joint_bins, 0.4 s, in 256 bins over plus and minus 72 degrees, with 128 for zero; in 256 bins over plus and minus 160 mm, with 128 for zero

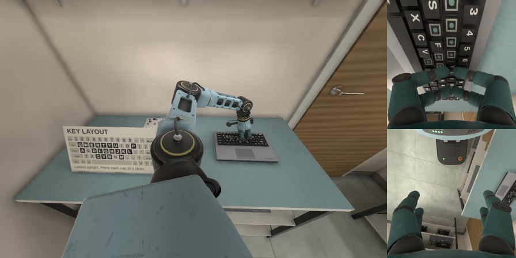R joints 144 19 -89 95 143 -101 -8, 285 -6 1236, 0 0 -100, 0 100 0, 112, tips 19 -66 131, 19 66 131, -19 66 131, -19 -66 131. L joints 85 82 -105 78 -80 55 67, 479 540 828, 27 -8 -96, 26 97 0, 5, tips 19 10 110, 19 -11 110, -19 -6 108, -19 6 108. Torso joints 669. Base. Head 77 42. Camera 71 84 1375, 16 72 -68, 98 -22 0

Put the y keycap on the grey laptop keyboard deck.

128 128 128 128 128 128 128 255 128 128 128 128 128 128 128 128 128 128 128 128 127 128 128 128 128 127 128 24 128 134 130 128 119 132 128 122 130 128 134 130 128 128 128 128 128 128
